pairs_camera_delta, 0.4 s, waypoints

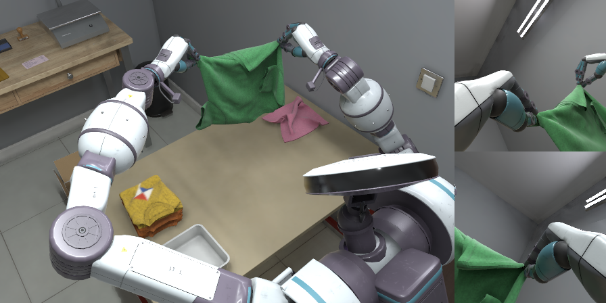R 181 -356 1365, -48 -19 86, -30 -89 -36, 0, tips 20 46 154, 27 63 155, 6 59 153. L -105 -283 1281, 38 -8 92, -22 96 17, 0, tips 21 -47 154, 32 -62 155, 6 -61 155. Base. Camera 1307, -5 -71 -70

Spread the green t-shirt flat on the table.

R: position x=+0 y=+0 z=-1 rotation rx=-0.3 ry=+0.6 rz=-0.3 thumb thumb_x=+5 thumb_y=+31 thumb_z=-12 index index_x=+2 index_y=-20 index_z=-8 middle middle_x=+1 middle_y=-6 middle_z=-4 | L: position x=-1 y=+0 z=+1 thumb thumb_x=+4 thumb_y=-30 thumb_z=-12 index index_x=-3 index_y=+18 index_z=-8 middle middle_x=+1 middle_y=+10 middle_z=-5 | base forward=+0 left=+0 turn_left=+0.0
